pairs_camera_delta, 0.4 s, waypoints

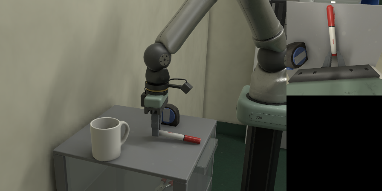R 40 104 1000, 0 94 33, -26 32 -91, 17. Camera 456, 0 -94 -33

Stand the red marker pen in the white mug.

position x=+1 y=-154 z=-54 rotation rx=-0.1 ry=+0.4 rz=+0.3 grip=-1
